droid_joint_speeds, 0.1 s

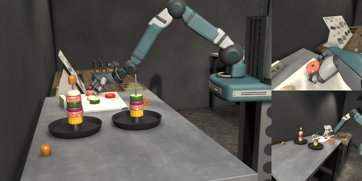R joints 7 43 104 -27 64, 744 -49 876, 62 47 -63, 60 -80 0, 31, tips 15 14 125, 15 78 126, 6 43 74. Torso joints 569. Base. Camera 536 1433 1200, -1 -98 -21, -100 2 -3

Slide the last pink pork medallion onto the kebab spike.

[0.00, 0.00, 0.00, 0.00, 0.00, 0.84, 0.000, 0.045, -0.001, 0.000, -0.038, -0.011, 0.000, 0.000, -0.010, 0.000, 0.000, 0.000, 0.00]
